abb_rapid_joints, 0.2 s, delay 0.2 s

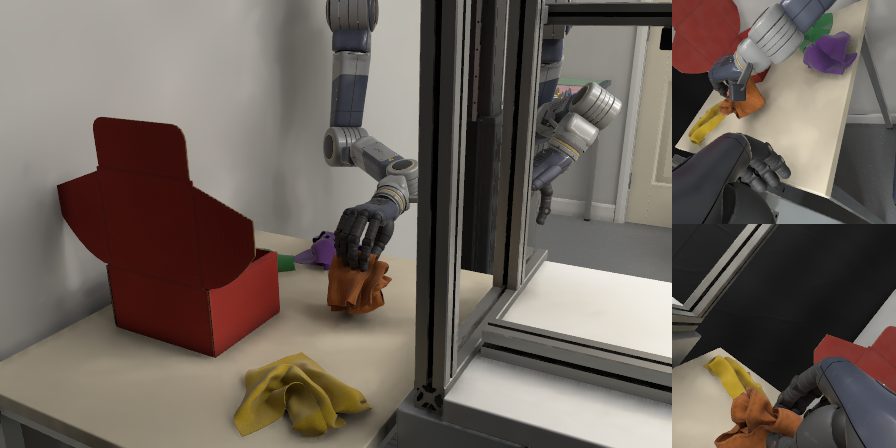R joints -19 13 -33 75 -69 -48 84, 536 59 97, 64 3 -77, 77 4 64, 12, tips 15 33 124, 21 60 125, 4 60 125, -13 56 122, -28 56 110. L joints 13 -22 30 128 49 -100 -73, 249 247 117, 0 0 -100, -71 71 0, 50, tips 15 -15 124, 21 -80 126, 4 -80 126, -12 -80 122, -27 -82 110. Torso joints 662. Base. Camera 1452 559 549, -81 -49 -34, -51 86 -3
T_ROB_R: MoveAbsJ [-19.5,12.6,-33.0,75.2,-69.1,-48.5,83.5], vmax, fine, tool0;
T_ROB_R: g_MoveTo 12.0;
T_ROB_R: Set_thumb [15.1,32.9,123.7];
T_ROB_R: Set_index [21.1,59.8,125.4];
T_ROB_R: Set_middle [3.9,59.9,124.8];
T_ROB_R: Set_ring [-13.0,56.1,121.6];
T_ROB_R: Set_little [-28.0,56.3,109.5];
T_ROB_L: MoveAbsJ [13.3,-22.4,29.8,128.3,48.9,-100.2,-72.8], vmax, fine, tool0;
T_ROB_L: g_MoveTo 50.0;
T_ROB_L: Set_thumb [15.0,-14.6,124.0];
T_ROB_L: Set_index [20.9,-79.5,125.7];
T_ROB_L: Set_middle [3.7,-79.7,125.6];
T_ROB_L: Set_ring [-12.3,-80.3,121.6];
T_ROB_L: Set_little [-27.2,-82.2,109.6];
Set_torso [662.0];
Set_base [0.0,0.0,0.0];

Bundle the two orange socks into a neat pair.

T_ROB_R: MoveAbsJ [-20.3,11.0,-34.6,70.0,-78.5,-49.2,94.8], vmax, fine, tool0;
T_ROB_R: g_MoveTo 0.3;
T_ROB_R: Set_thumb [15.9,42.3,121.0];
T_ROB_R: Set_index [21.1,53.7,123.4];
T_ROB_R: Set_middle [4.0,57.2,123.7];
T_ROB_R: Set_ring [-12.8,55.3,121.1];
T_ROB_R: Set_little [-28.0,56.2,109.5];
T_ROB_L: g_MoveTo 49.5;
T_ROB_L: Set_thumb [14.9,-14.7,124.4];
T_ROB_L: Set_index [21.0,-79.8,125.2];
T_ROB_L: Set_middle [3.7,-80.0,125.1];
T_ROB_L: Set_ring [-12.4,-80.0,121.6];
T_ROB_L: Set_little [-27.0,-82.1,109.6];
Set_base [-0.2,0.0,0.0];
